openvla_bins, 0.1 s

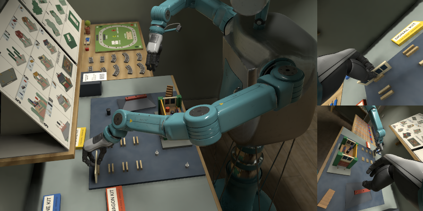R -18 -170 1409, -1 83 56, -36 52 -77, 25, tips 15 27 124, 21 67 125, 4 67 125. L -226 201 1168, -7 81 59, 99 -4 16, 1, tips 15 -38 125, 21 -53 126, 4 -55 125. Base. Camera 915, -1 -80 -60

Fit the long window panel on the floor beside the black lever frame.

128 128 128 128 128 128 67 128 128 128 128 128 128 128 128 128 131 120 125 128 133 132 0 128 128 128 128 128 128 128 128 128 128 128 128
